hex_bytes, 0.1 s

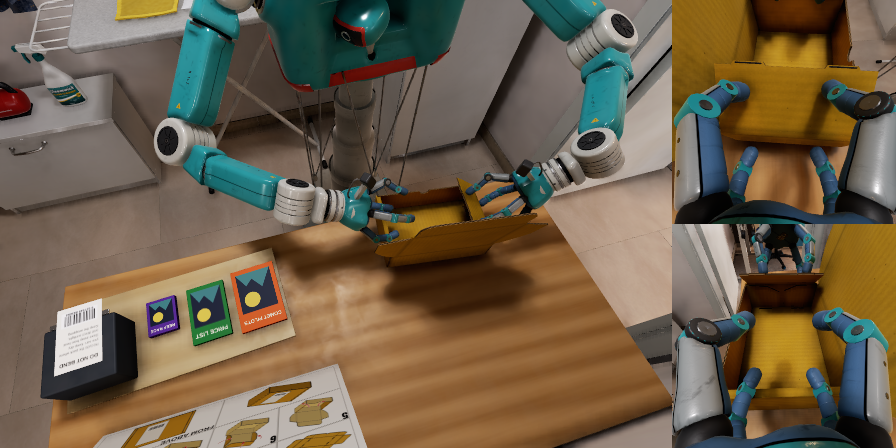R 119 606 364, 93 35 10, -17 66 -74, 72, tips 0 -43 123, 42 0 123, 0 43 123, -43 0 124. L 306 631 383, -74 65 -16, -60 -53 60, 87, tips 0 52 123, 48 0 123, 0 -49 123, -49 0 123. Base. Camera 708, -1 87 49, 100 1 0

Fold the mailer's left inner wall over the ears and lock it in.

80080080080080080068E8008008008008008008008008008008008007F17F684884A78682056C80080080080080080080080080080F800800800800800
